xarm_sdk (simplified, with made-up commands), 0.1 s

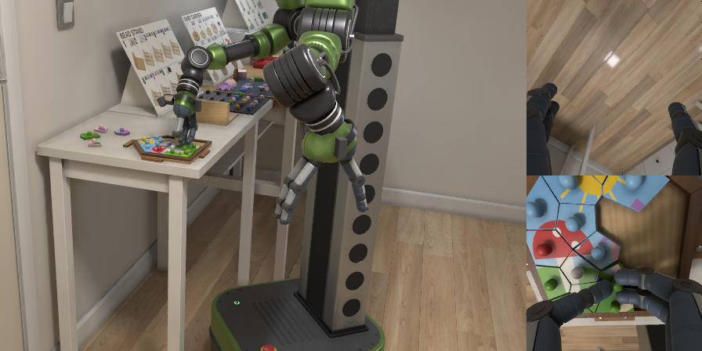R 346 -117 19, 4 4 -100, -60 -80 -6, 1, tips 0 -10 129, 12 9 131, -12 8 131. L 341 703 170, 0 0 -100, -100 0 0, 126, tips 0 75 145, 12 -74 147, -12 -74 147. Base. Camera 831 1563 589, -38 -86 -35, -92 38 6
right.set_servo_cartesian([346.1, -116.8, 19.3, -176.6, -0.4, -37.2])
right.set_gripper_position(10)
right.move_thumb(0.0, -9.9, 129.3)
right.move_index(11.5, 9.2, 130.8)
right.move_middle(-11.5, 8.2, 130.7)
left.set_servo_cartesian([341.0, 702.6, 170.5, 179.9, -0.1, -90.0])
left.set_gripper_position(850)
left.move_thumb(0.0, 75.2, 145.4)
left.move_index(11.5, -74.1, 146.5)
left.move_middle(-11.5, -74.1, 146.5)
base.move(0.0, 0.0, 0.0)

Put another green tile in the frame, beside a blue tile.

right.set_servo_cartesian([346.5, -116.0, 17.0, -176.6, -0.4, -37.0])
right.set_gripper_position(0)
right.move_thumb(0.0, -8.0, 128.4)
right.move_index(11.5, 7.2, 129.9)
right.move_middle(-11.5, 6.9, 130.2)
left.set_servo_cartesian([340.9, 702.6, 170.4, 179.9, -0.1, -90.0])
